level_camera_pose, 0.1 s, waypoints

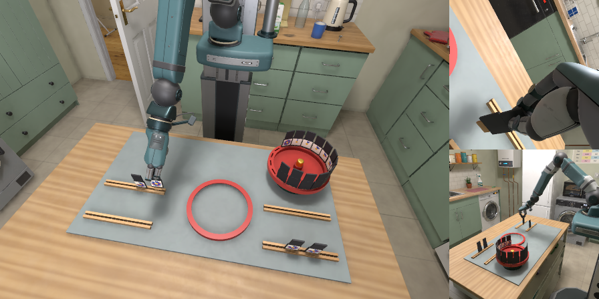R -180 517 390, -28 96 -3, 1 -3 -100, 0, tips 16 39 124, 21 53 125, 5 53 125. Base. Camera 1479, 3 72 69, 100 -5 0
R455629347472596497501497400000t500500500i500500500m500500500 B500500500

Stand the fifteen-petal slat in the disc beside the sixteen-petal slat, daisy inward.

R468627353473596495507497400000t501510496i500494497m500496498
